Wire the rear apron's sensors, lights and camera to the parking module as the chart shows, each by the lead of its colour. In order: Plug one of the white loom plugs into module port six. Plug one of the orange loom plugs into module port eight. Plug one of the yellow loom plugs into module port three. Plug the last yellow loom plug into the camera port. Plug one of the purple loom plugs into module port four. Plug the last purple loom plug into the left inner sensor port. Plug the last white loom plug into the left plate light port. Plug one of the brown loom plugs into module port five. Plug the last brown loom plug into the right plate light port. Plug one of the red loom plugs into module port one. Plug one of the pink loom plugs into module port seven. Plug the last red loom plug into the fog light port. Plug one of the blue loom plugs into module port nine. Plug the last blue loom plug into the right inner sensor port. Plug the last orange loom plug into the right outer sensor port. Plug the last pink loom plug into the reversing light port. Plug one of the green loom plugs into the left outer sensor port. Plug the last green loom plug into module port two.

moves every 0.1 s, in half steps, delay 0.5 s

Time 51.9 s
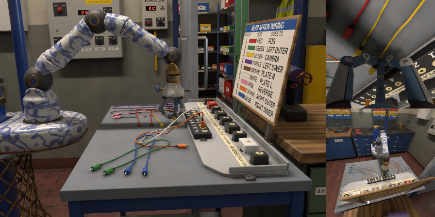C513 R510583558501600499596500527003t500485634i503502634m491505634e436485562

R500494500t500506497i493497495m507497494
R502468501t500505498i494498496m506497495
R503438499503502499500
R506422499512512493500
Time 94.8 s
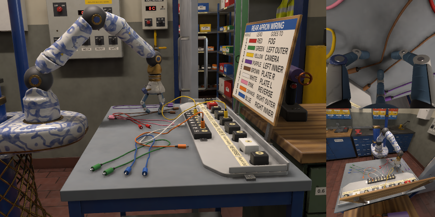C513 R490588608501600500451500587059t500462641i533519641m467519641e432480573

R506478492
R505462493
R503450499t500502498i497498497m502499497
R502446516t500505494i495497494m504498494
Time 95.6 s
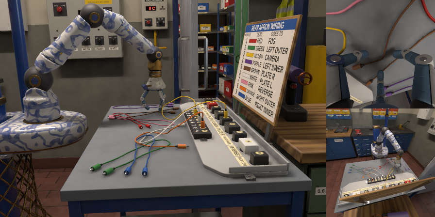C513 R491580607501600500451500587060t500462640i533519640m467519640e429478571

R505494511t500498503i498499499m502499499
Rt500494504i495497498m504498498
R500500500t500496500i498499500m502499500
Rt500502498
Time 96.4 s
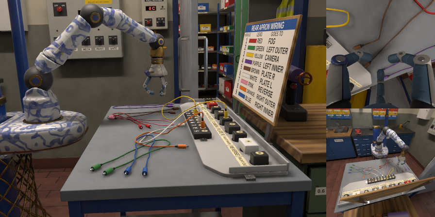C513 R493569617501600500450500587038t500469635i522512631m478513631e429478575

R545494572500526500500t500503500i498499500m503498500
R551518581499536502500t500500499i498498499m502499499
R549530577500542500500t500501499i495497498m504498498
R539544560500536500500t500499500i499500500m501500500
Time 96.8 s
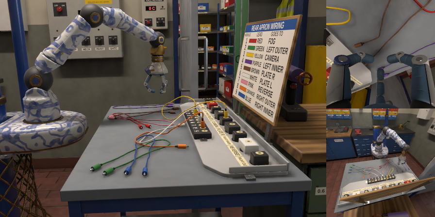C513 R495564620501600500451500587030t500477632i519511633m480512633e429478577

R525554541501524498500t500502500i498499499m503498499
R514552522501512498500t500502501i502501501m499500501
R506540509
R502522501
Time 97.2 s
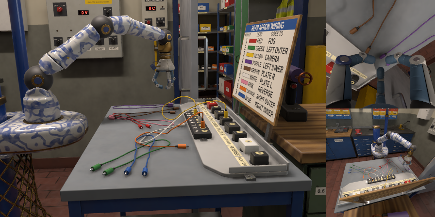C513 R505566636500600500474500597024t500478632i516509632m483510632e438494590

R501508498
hold
hold
R483518500500502500500
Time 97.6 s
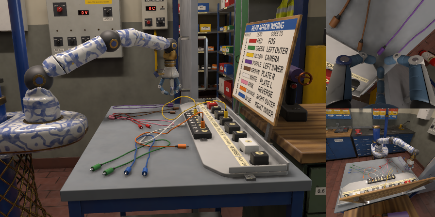C513 R508576642499600500485500599022t500480633i516509632m484509632e442505596

R466540501500506500500
R464550500498506499500
R473550501498506499500
R483544500500504500500
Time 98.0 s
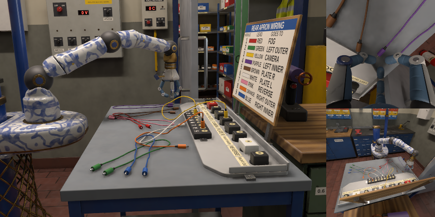C513 R508577642500600500485500599023t500480633i517510632m483510632e442505596

R490530500
R497516501
Rt500499500
Rm499501501
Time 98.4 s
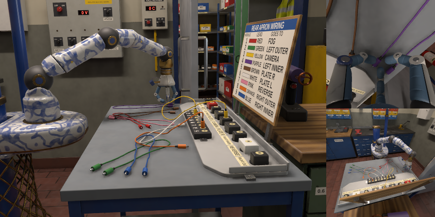C513 R502587642500600499489501599023t500480633i517510633m483510632e440500595

hold
Rt500499501i501501501
hold
R498504499
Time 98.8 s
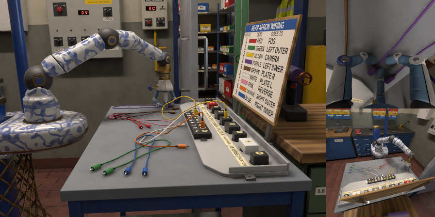C513 R501591642501600500490500600022t500481632i517510632m483509632e440501595

R498502499t500502501i499500501m501500501
Rt500504501i497498501m504498501
Rt500504501i496498501
Rt500504500i496497500m504498500
Rt500504500i496497500m504498500
Rt500504500i496497500m504498500
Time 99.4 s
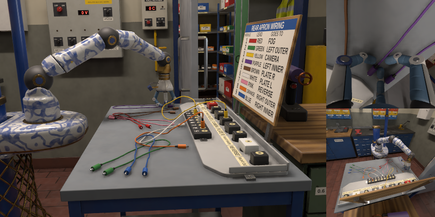C513 R501591642501600500490500600022t500481632i516510632m483510632e440501595

Rt500504500i496498500m504498500
Rt500504500i496498500m504498500
Rt500499500i496498500m499500500
Ri496497500m499500500
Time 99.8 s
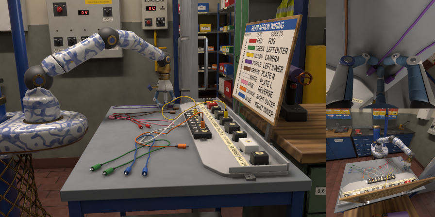C513 R501591642500600500490500600012t500486632i512507632m488507632e440501595

Ri495497500
hold
Ri495497500
hold
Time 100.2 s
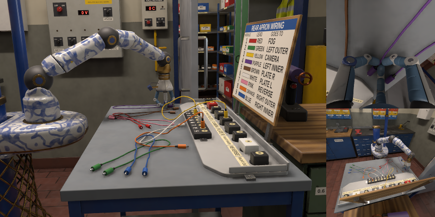C513 R501591642500600500490500600006t500489633i509505633m491506633e440500595

Ri495497500
Rt500502499i498499498m502499499
Rt500504498i496498497m504497498
R503498499
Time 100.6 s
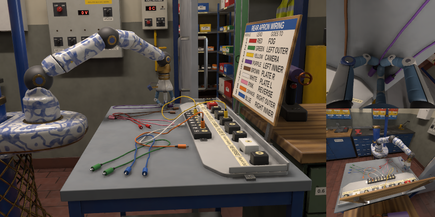C513 R501591642500600500490500600005t500487633i506503633m490506632e440500595

R503490499m503498498
R500484500
R498476499t500503499i497498498m502499499
R500468500
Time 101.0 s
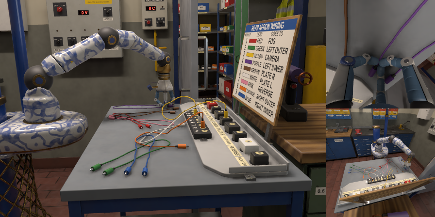C513 R501591642500600500490500600003t500487632i504503632m491506632e440500595

R500464500
R500476500
hold
R500498500
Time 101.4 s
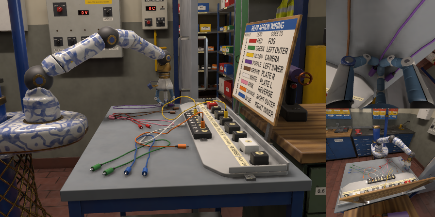C513 R501588642500600500490500600003t500487633i504503633m492505632e439499595

hold
hold
hold
R498468492
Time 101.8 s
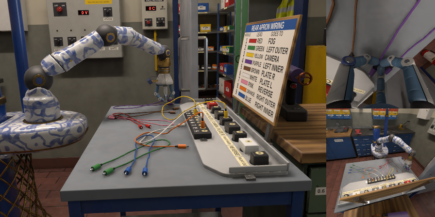C513 R501583642500600500490500600003t500487633i504503633m491506632e438498594

R494438477500498500500
R488426446497494498500
R485428419491486499500
R481442400484474499500
R479456389478462497500
R477468385470452499500
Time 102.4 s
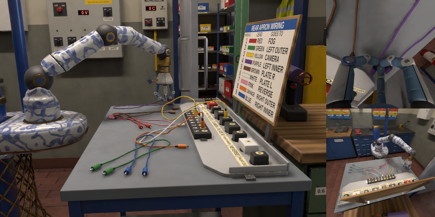C513 R501578641500600500490500599003t500487633i504503633m491506632e437494592

R478476383463446501500i496497497m502498498
R483484379455438506500t500503498m503498498
R484488378452434511500
R489490381448434516500
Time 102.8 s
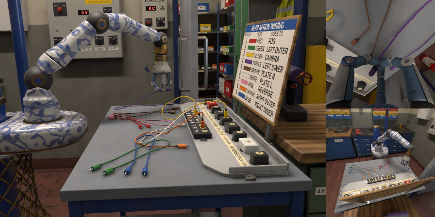C513 R497564622503600492475509597003t500487633i504503633m491506632e428479582

R497490380445434521500m503498498
R512492383443436527500
R527494385443440531500
R553494398443446534500
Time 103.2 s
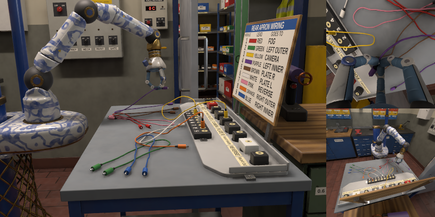C513 R493559596511594468439532572003t500487633i504503633m492506632e420472576

R576492414445452535500
R596492430448460534500
R610492445453466531500
R612500460460474526500
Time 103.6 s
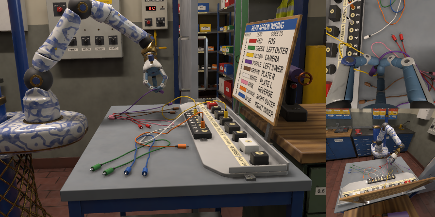C513 R494557569519578440409537520003t500487633i504503633m492505632e419470574

R608512469469480520500
R592528475479486513500
R571540481487490508500
R547542488
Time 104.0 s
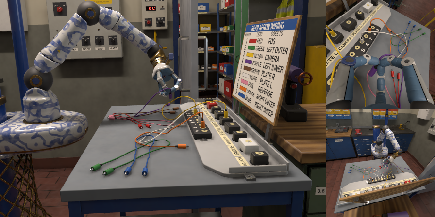C513 R511554551524556421403512479003t500487633i504503633m492505632e432481575

R529538493
R515524496m502498498
hold
Rm502498499
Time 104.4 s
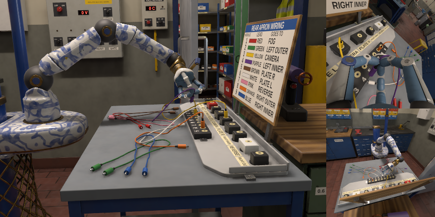C513 R532558544526544414406493468003t500487633i504503633m492505632e445499577

Rm502499499
hold
hold
R501504498512500503500
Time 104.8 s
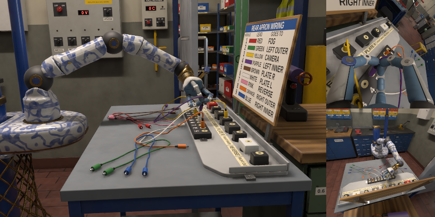C513 R538564543527542414406492466003t500487633i504503633m492505632e448505578

R499508497524500507500
R499506497518500505500
hold
R502502501502500501500
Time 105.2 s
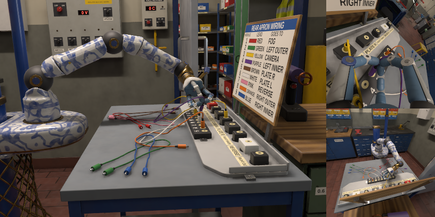C513 R538564543528542414406492466003t500487633i504503633m492505632e448505578

R500500500
hold
hold
hold
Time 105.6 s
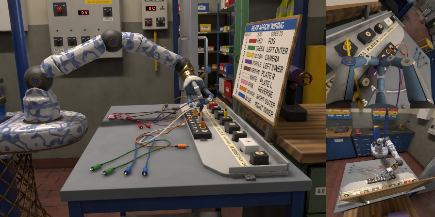C513 R538565543526553419407493465003t500487633i504503633m492505632e448503574

R494504513
R489510524
R490516518
R493520503
R495524494
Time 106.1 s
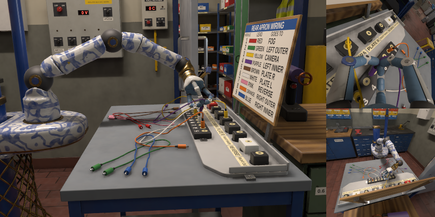C513 R538565543526553419407492465003t500487633i504503633m492505632e448503574

R493522493502500501500
R494514498508500503500
R494504505514500505500
R494496513522500507500
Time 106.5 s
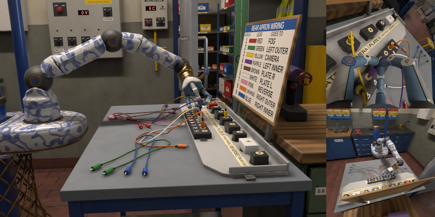C513 R536568546526553419407493465003t500487633i504503633m492505632e448504576

R492496519528500509500
R491498520532500510500
R493498522532500510500
R494498520529500510500
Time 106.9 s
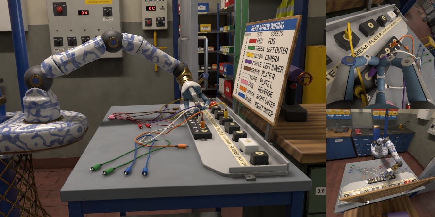C513 R535572546525556421407492465003t500487633i504503633m492505632e448503574

R493502517526500508500
R496502509515500506500m503498498
hold
R500502500502500501500
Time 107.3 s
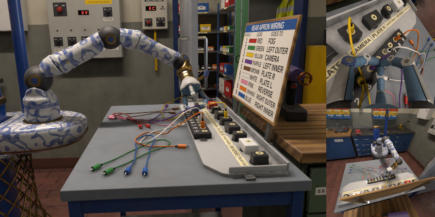C513 R533571549521572434407494464002t500488633i504503633m492505632e446499568

R500502500
R500504500t500504498i495496496m504497497
R500508500t500507496i491494493m508495494
R500514500t500510493i487492488m512493490
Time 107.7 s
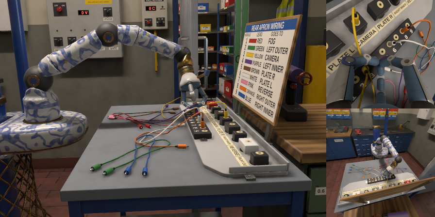C513 R532571552518582445407495463002t500488632i504503633m492505632e446498565

R498520499
R495524497i488493490
R497528493t500509495
R502530489m510492493
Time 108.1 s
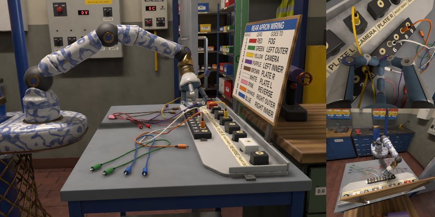C513 R532571552518582446407495463002t500488632i504503632m492505632e446498565

R509526494
R510526500
R508524503
R502522504t500497503i502502503m500497504
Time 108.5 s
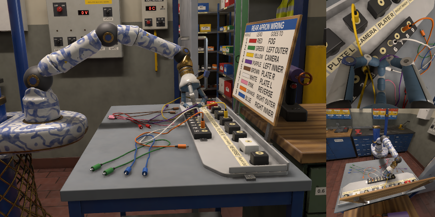C513 R531573552518582446407496463000t500490630i503501630m494506629e446498565

R496522502
R494522498t500497503
R498520496t500497503m502495501
R500520493
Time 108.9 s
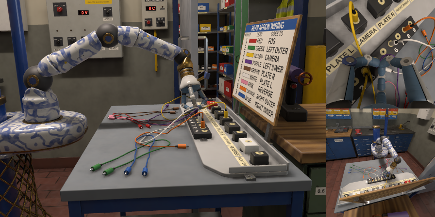C513 R532574552518582446407496463000t500490630i503501630m495506629e446499565

R503520495t500497503i499502500m502495500
Rm502494501
Rt500496504
Rm502493500
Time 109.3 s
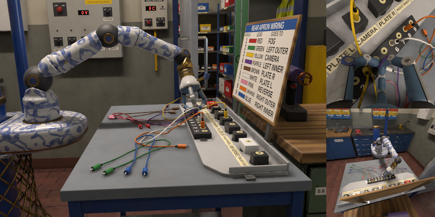C513 R532574553518582446407496463002t500488630i506502633m495507632e446498565

Rt500499502i494500497m501494497
Rt500502501i489497493m506491493
Rt500505499i485495489m510489489
R501508498t500504501i488497492m508490493
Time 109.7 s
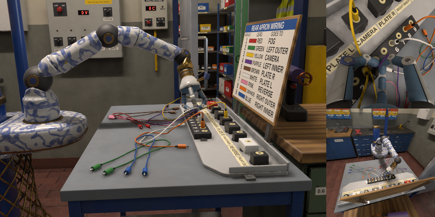C513 R532574552518582446407496463002t500488629i508501633m498507633e446499565

R499498497t500502502i491499494m505492495
R499494497t500501501i491500495
R501496498t500501500i493499496m504494496
Rt500499501i496504498m500497498
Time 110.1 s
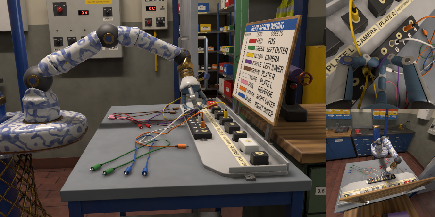C513 R532574552518582446407496463001t500488628i507500632m498506632e446499565

Rt500495501i504509500m491502500
Rt500493502i509512501m486506501
Rt500494501i510509501m488505501
R500500500t500495501i508505501m490505501
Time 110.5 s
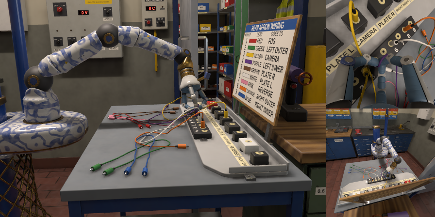C513 R532574552517582446407495463000t500488630i507498632m498504632e446498565

Rt500498500i504502500m495502500
Ri501501500m498501500
Rt500501500
hold
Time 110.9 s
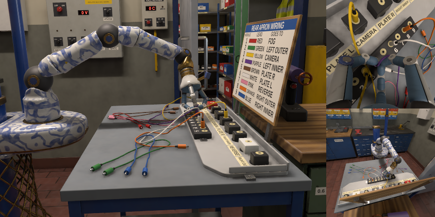C513 R532573552517582446407495463014t500482632i512507632m489507632e446498565

R498496503
R488480518
R471464539
R449458560
R436464573
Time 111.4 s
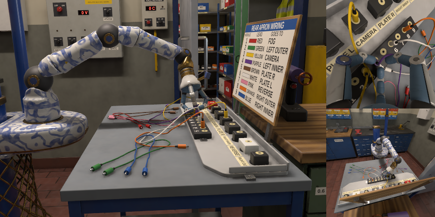C513 R532573552517582446407495463024t500480632i517510632m482510632e446498565

R433474573
R439482565
R462492537
R488498511
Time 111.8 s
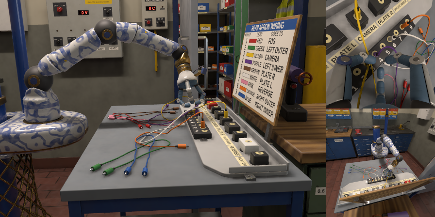C513 R526567560518582446407495462024t500480632i517510632m482510632e442492568

hold
R500500500
R504498498t500503500i498499500m502499500
R522490481t500501499i498499499m502499499
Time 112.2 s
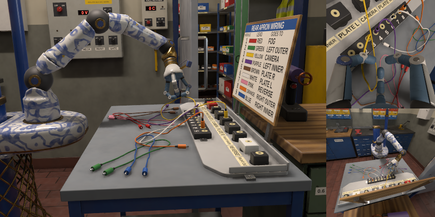C513 R514563573518582446407496462024t500480632i517510632m482510632e435484572

R544484464t500502499i496498498m504498498
R559484453t500499500i499500500m501500500
R561488450t500501500i498499499m502499499
R554496457t500501501i500500501m500500501e531542483
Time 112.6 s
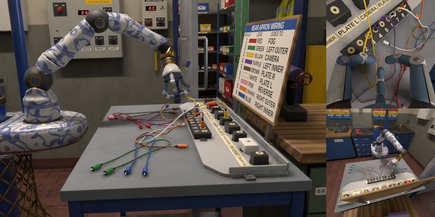C513 R514563573517582446407495463023t500481632i517510632m482510632e435484572

R540502469t500501500i499499500m501499500e529542471
R521502483i501500501m500500501e517524475
hold
Rt500500501
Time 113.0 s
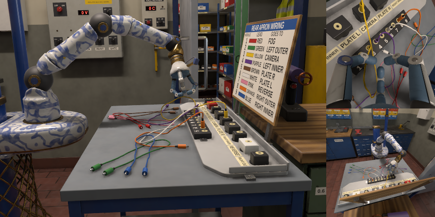C513 R526560563517582446407495463019t500482632i514509632m485509631e441490570

hold
R501502498
R503514492
R506526485
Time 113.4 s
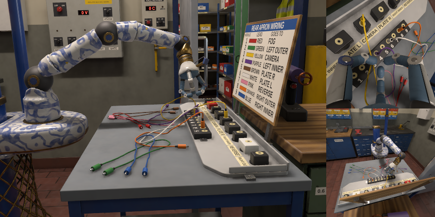C513 R531560559517582446407495463018t500483632i514508632m485509632e445496565

R506522485499500497500
R503516488
R502518487
R507526483
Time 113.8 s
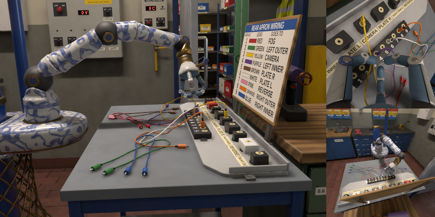C513 R531561558517582446407495463018t500483633i515508632m485509632e445496565

R508528481
R504526483
R501518491
R501512496t500503499i498499500m502499500
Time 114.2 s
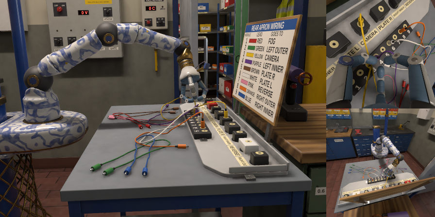C513 R532566555518582446407496463018t500483633i515508632m485509632e446498564

Rt500505499i496498500m504498500
R500502500t500505500m504498500
Rt500504500i496498500m504497500
Rt500504500i496498500m504497500
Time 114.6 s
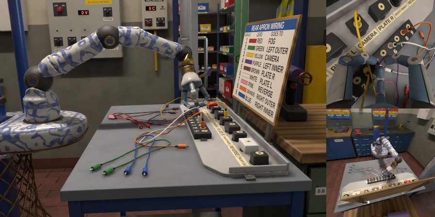C513 R533571552518582446407496463018t500483633i515508632m485509632e447500562

Rt500499500i496498500m499500500
Ri496497500m499500499
Ri495497499
Ri495497500
